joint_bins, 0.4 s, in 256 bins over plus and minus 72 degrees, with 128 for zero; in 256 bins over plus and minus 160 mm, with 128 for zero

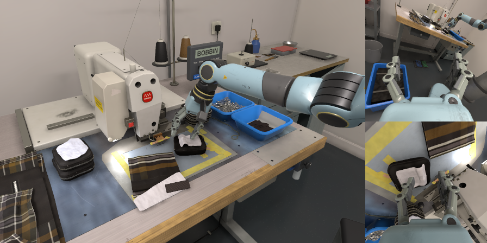R joints 32 52 48 -126 73 -135, 508 -696 69, 37 0 -93, 91 21 36, 53. L joints 14 36 51 -58 91 -85, 461 356 57, 34 -94 -7, -85 -34 40, 104. Torso joints 461. Camera 416 -10 510, 12 -86 -50, -99 -14 1

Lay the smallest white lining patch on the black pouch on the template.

82 155 178 150 107 165 254 129 128 127 128 128 128 255 128
